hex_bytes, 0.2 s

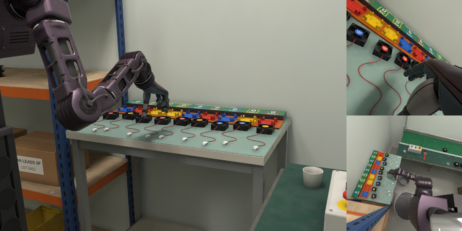R -70 300 1196, 0 100 0, 63 -1 77, 81, tips 13 -11 103, 20 89 104, 5 90 105, -9 34 56, -18 33 50. Base. Camera 379, -1 25 97, 100 3 0

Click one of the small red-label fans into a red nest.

7E880880780080080000080080080080080080080080080080080080080080080083267492C
